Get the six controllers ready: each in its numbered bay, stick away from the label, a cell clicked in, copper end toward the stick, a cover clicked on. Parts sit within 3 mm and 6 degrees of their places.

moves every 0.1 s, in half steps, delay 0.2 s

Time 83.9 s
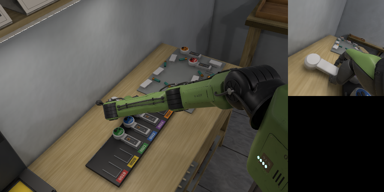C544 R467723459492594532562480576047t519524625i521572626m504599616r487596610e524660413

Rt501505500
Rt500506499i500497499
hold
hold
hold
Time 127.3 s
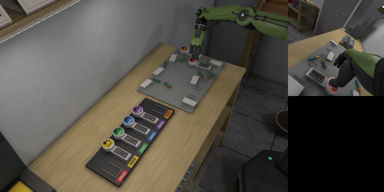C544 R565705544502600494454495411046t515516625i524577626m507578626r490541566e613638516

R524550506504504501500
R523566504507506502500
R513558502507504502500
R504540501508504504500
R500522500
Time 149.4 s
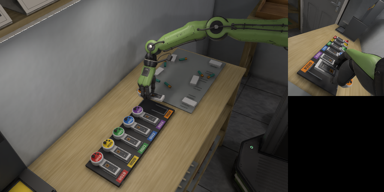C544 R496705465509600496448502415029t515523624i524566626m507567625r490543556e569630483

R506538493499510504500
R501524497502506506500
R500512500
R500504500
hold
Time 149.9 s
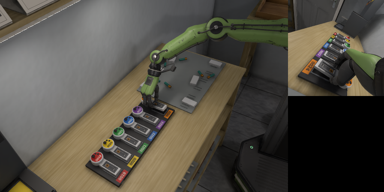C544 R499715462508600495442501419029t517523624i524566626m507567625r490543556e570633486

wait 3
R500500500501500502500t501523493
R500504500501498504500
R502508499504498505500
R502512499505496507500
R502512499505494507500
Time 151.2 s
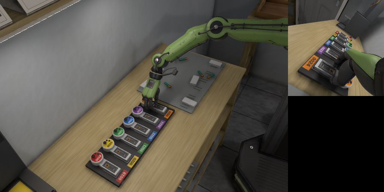C544 R499719462502600499445501417029t516523624i524566626m507567625r490543556e570633486

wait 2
Rt501517496i498490497m499493497
Rt500506499i499497499m500498499
Rt500499500i500501500m500501500
Rt500498500i501502500m500502500
Rt500497500i500503500m500503500
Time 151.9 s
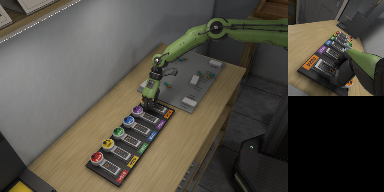C544 R499719462501600500445500416030t516522624i524567626m507568625r490543556e570633486

Rt500496500i500504500m500504500
R500500500t500494500i500509500m500507500r500498504
Rt500498500i500507500r500497506
Rr500497507
Rr500499506
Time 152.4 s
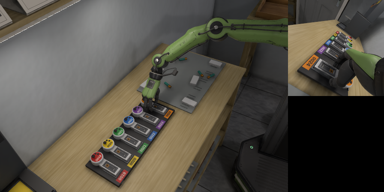C544 R499719462501600500445500416043t515516624i524575626m507574625r490542558e570633486

R500498500
R500490500499498498500i500499500
R496476499499496496500
R485448501500496494500r500500501
R476426509500498494500
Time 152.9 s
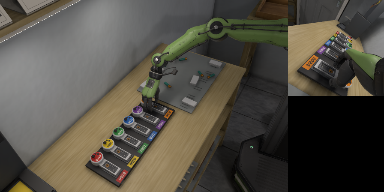C544 R499718462502600499446500416045t515517624i524577626m507576625r490540565e570633486

R470436545501516496500
R468460586501536497500
R473482612502548499500
R479494618503552501500
R486498607501546502500
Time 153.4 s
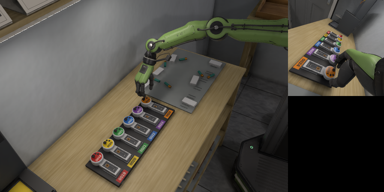C544 R491704474506600499433503425044t515517624i524576626m507576625r490540566e569631484

R492498588501538504500
R495498562501526502500
R497498537503516501500
R498498518
hold
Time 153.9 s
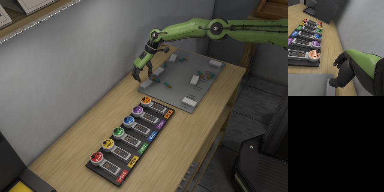C544 R488703498504600497412502453044t515517624i524576626m507576625r490540566e572636490

R500500500500500500500
hold
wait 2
B503500498
B513500493
B526500486
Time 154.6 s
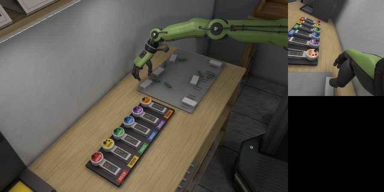C544 R488703499503600498411502455044t515517624i524576626m507576625r490540566e573636491

R498500494 B539499480
B549499475
R500500500 B557499472
B561498469
B562498467
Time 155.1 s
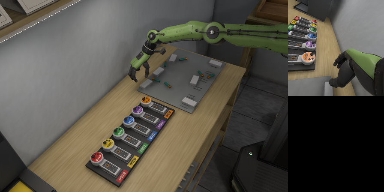C544 R483703496503600498408502460044t515517624i524576626m507576625r490540566e568636483

B560498470
B555498473
B546499477
B535499484
R500498500 B523499490
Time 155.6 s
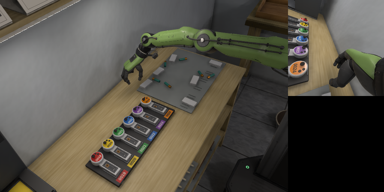C544 R475703492503600497404502471044t515517624i524576626m507576625r490540566e557636469

B510500494
B501500491
B499500476
R504500505 B500500457
B500500443
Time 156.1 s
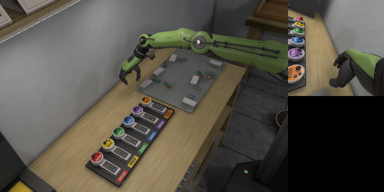C544 R474703493503600497403502475044t515517624i524576626m507576625r490540566e553636465

R503500503 B500500436
B500500433
B500500436
B500500444
B500500457
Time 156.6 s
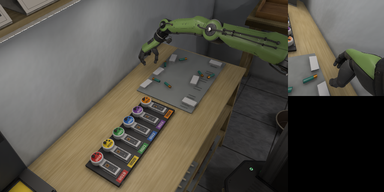C544 R500703534502600496400502498044t515517624i524576626m507576625r490540566e569636487

B500500474
R497500497
R494500496
hold
hold
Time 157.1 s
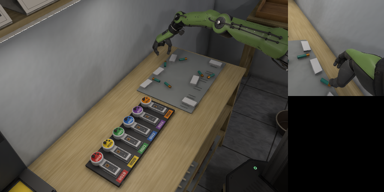C544 R515703551502600496400502509044t515517624i524576626m507576625r490540566e582636499

hold
R505510502t500502500i500497500m500498500
R510522505501502502500t500505500i500493500m500495500e510508505
R518542508503504503500m500495500
R524558506506504504500t499504500i500494500m500495500
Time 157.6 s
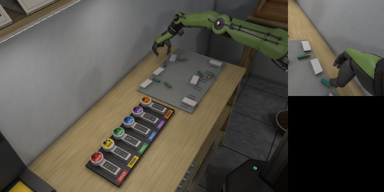C544 R515705551502600496400502509042t515518624i524574626m507575625r490540566e582637499

R520566503507506506500t499504500m500495500
R510560503507508508500t500504500
R504544501507508506500t500501500m500499500
R502528499506506504500t501505499i499497499m500497499r500500499
R500514500t500502500i500500499m500499500r500501500
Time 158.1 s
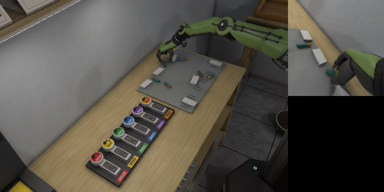C544 R519720552496600501401496514028t515524624i524567626m506568625r490540566e588641501

R499506498i500501500
Rm500501500
Rm500501500
Rr500499500
hold
R500502500
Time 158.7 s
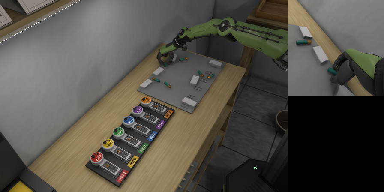C544 R519722552495600504401495516026t515526624i524568626m506567625r490541566e589643501

R498492501499500498500
R496480501497498497500
R497462503494496496500
R498450505493496494500
R493450509
R491460512500500500500
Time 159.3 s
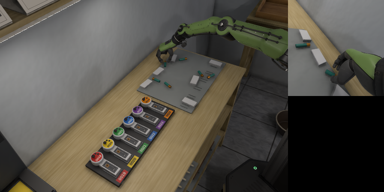C544 R519717553498600501401498514026t515526624i524568626m507567625r490540566e587641501

R493472509
R495482504
hold
hold
hold
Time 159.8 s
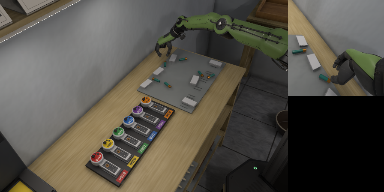C544 R517709554499600500401499514026t515527624i524568626m507567625r490540566e584639500

hold
hold
R503500501
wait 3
R504510494500498500500
R507526489
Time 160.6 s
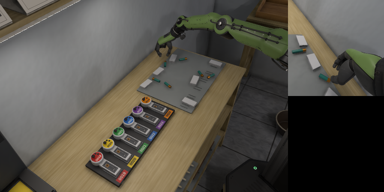C544 R517709555499600500401499514026t515527624i524568626m507567625r490540566e585639500

R510546488501500502500
R509558488504502505500
R505552492506504504500
R502534495506504504500
R501518497
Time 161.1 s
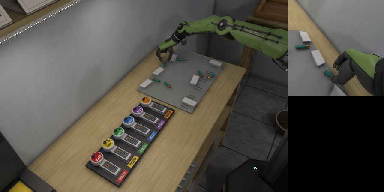C544 R519718553497600501401497514026t515527624i524568626m507567625r490540566e587641501

R502508499501502502500
R500504500
hold
Rt501499500
hold
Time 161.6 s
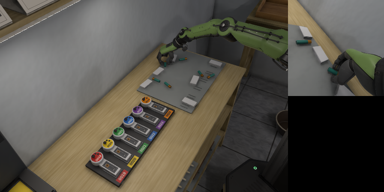C544 R519722552495600504401495516026t515527624i524568626m507567625r490540566e589643501

R500502500
R500494500499498498500
R499480503497498497500t501499501
R498460505494496496500
R498448505493496494500
R492452507497498497500
R490462512500500500500t500501500
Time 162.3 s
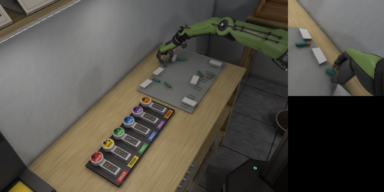C544 R519718553498600501401497514027t515526625i524568626m507567625r490540566e587641501

R493474509
R498482505
hold
hold
hold
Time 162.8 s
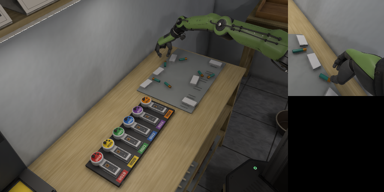C544 R517709555499600500401499513026t516527625i524568626m507567625r490540566e584640500

R499500498
R499502498
R504510494500498500500
R509524490
R509544488
R508556486503502501500
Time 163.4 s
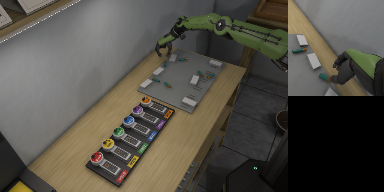C544 R517709555499600500401499513026t516527625i524568626m507567625r490540566e585640500

R505550492505504502500
R503532497506504504500
R501516497505504502500
R499506498
hold
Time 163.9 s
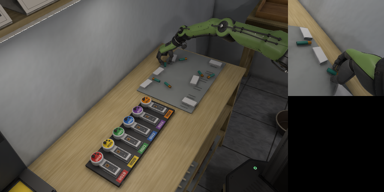C544 R519721552498600502401498514026t516527625i524568626m507567625r490540566e588643501

R500502500
Rt500499499
hold
Rt500505500i500495500m500496500
Rt500504500i500494500m500495500
Ri500494500m500495500
Rt500505500i500494500m500495500
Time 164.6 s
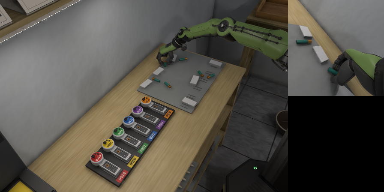C544 R519723552497600504401497516025t515527624i524567626m506567625r490540566e588642501

Ri500494500m500495500
Rt500505500i500493500m500495500
Rt500507500i500493500m500495500
Rt500502499i499498499m500497500
Rt500509498i499496498m500498499r500500499
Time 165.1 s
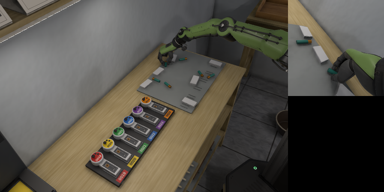C544 R519722552497600504401497516013t515531625i524558626m507559625r490540566e588642501

Rt501515495i498494497m499496497r500500497
Rt502520494i498492497m499494497
R499494503i498492497m499494497r500500497
R499484503497498497500i498491497m500493497r500500497
R497466503496496495500r500500497
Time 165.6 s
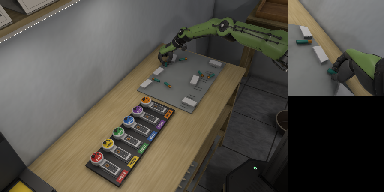C544 R519722552497600504401497516009t515532625i524555626m506557625r490540564e588642501

R494448507496496495500r500500497
R486424507496494495500
R478414497497488497500i498490496r500501497
R462442461499472498500
R451476424499456498500
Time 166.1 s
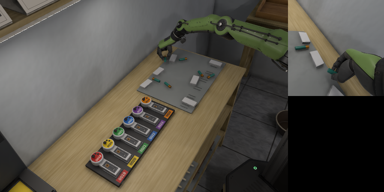C544 R518711554501600500401501512009t515533625i524555626m507557625r490540559e584639500

R452494415499454498500i498491497r500501499
R463498428500462500500
R478498451500474500500
R487496471500484500500r500501499
R495498485
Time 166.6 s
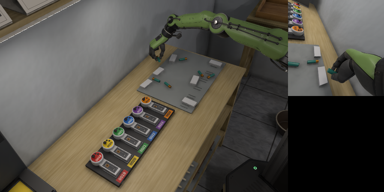C544 R507703537502600501402502479009t515532625i525555626m507557625r490542557e577634496

R499500496498498501500
R502500499
hold
hold
B499500506
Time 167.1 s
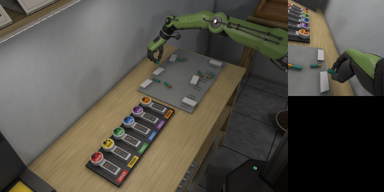C544 R505703533502600501404502472009t515532625i525555626m507557625r490543556e576633496

B496500517
B493500530
R499498498 B490500542
R497498497 B487499552
B485499561
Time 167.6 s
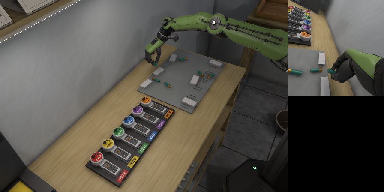C544 R501703527502600501405502467009t515532625i525555626m507557625r490543556e574633492

R499500498500498500500 B484499567
B483499572
R499500498 B482499576
B481499578
B481499577
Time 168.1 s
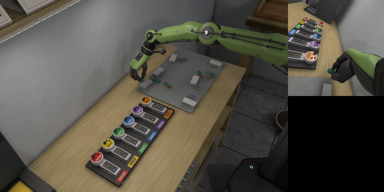C544 R483703495501600501414502448009t515532625i525555626m507557625r490543556e561633474

B482499574
R500500500500500500500 B483499570
B485499563
Rt503518494r500501500 B487499555
R501498502 B489499545
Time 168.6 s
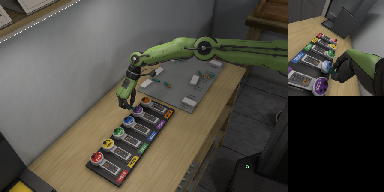C544 R471703442501600502434502425009t515532625i525555626m507557625r490543556e552633449

B491500534
R499500504 B494500522
B498500510
R499500504
hold
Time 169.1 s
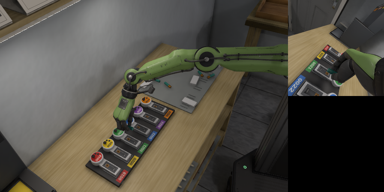C544 R471703415501600502447502415009t515533625i525555626m507557625r490543556e550633434

R500498500
hold
hold
hold
R504506494499502498500
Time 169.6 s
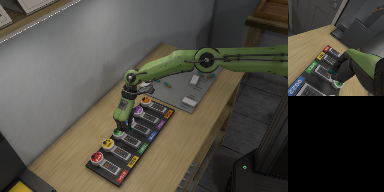C544 R471703415501600502447502415009t515533625i525555626m507557625r490543556e550633434

R508516486501502496500t503518494i497490496
R511532479501504496500
R514542474501506497500
R510542481501508502500
R504534494500508506500
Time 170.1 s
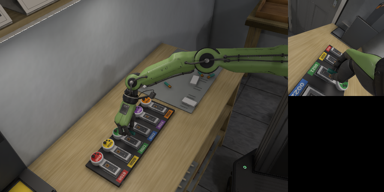C544 R473708412503600502445503416009t515533625i524555626m507557625r490543556e550634433

R503524501500504506500
R503516501
R499508498501502502500
hold
R500500500
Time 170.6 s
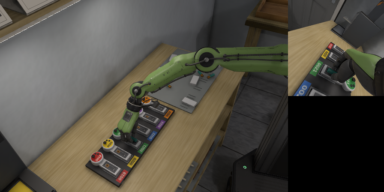C544 R474715410500600502441502419009t515533625i524555626m507557625r490543556e550634435

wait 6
R499500498
hold
hold
hold
Rt502509497i499495498m499497498
Rt500499500i500499500m500499500
Rt500499500i500502500m500502500
Rt500498500i500503500m500503500
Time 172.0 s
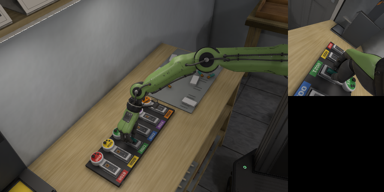C544 R474716410499600502441502419009t515532625i524555626m507557625r490543556e550634435

Rt500498500i500505500m500504500
Rt500497500i500508500m500505500r500499502
Rt500500499r500499505
Ri500503499r500499505
Rr500499505
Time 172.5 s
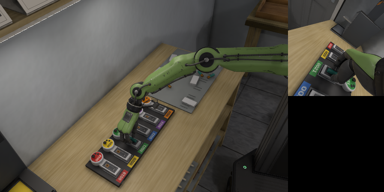C544 R474716410499600502441502419018t515528625i524561626m507561625r490543556e550634435

Rt500501500r500499505
Rr500498504
Rr500499503
R501494502499498498500
R502482506498498494500
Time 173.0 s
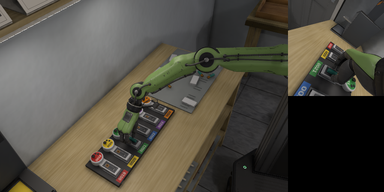C544 R474716410499600502441502419019t515530624i524563625m507563625r490541565e550634435

R506480511498496490500
R513488519498496490500
R512498517
R509506507
R507512502
